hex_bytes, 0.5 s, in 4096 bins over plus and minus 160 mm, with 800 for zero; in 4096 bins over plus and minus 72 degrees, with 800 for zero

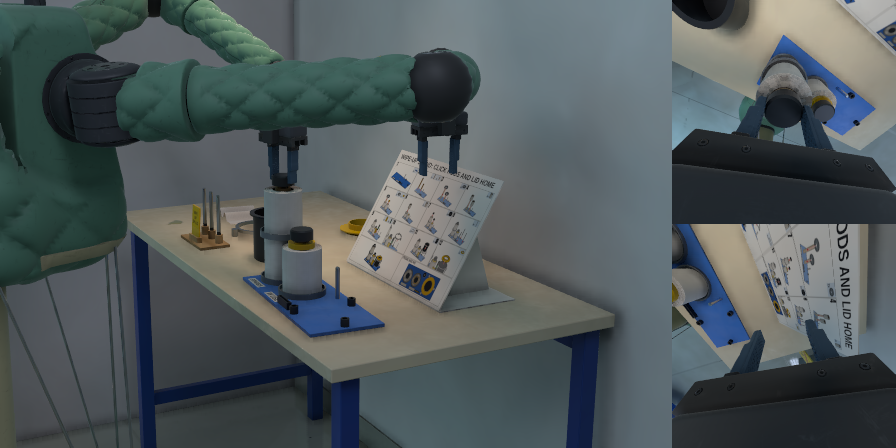R 216 415 2145, 0 100 0, 94 0 35, 58. L -115 450 2238, 0 100 1, 69 0 -72, 48. Base. Camera 697, 0 24 97, 100 0 0

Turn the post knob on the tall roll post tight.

8008008008008008007887FB7FF8018007F4EA8A5E800800800
